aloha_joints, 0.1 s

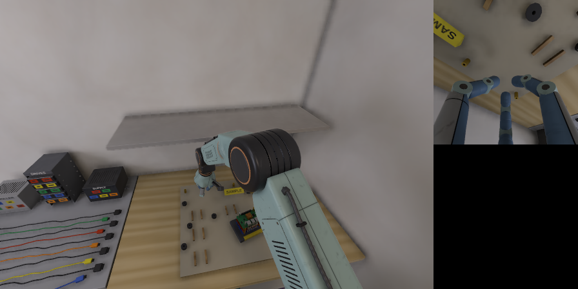R joints -15 43 82 0 37 -86, 613 165 91, 20 7 -98, -19 98 3, 24, tips 0 -20 146, 17 10 146, -18 10 146. Torso joints 313. Base. Camera 57 196 734, 81 -14 -57, -17 -99 0
[-0.253, 0.759, 1.440, -0.004, 0.646, -1.503, 0.17, 0.000, -0.020, 0.146, 0.017, 0.010, 0.146, -0.018, 0.010, 0.146, 0.313, 0.000, 0.000, 0.000]

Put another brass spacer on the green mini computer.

[-0.303, 0.863, 1.291, -0.018, 0.653, -1.471, 0.17, 0.000, -0.020, 0.146, 0.017, 0.011, 0.146, -0.018, 0.010, 0.146, 0.313, 0.000, 0.000, 0.000]
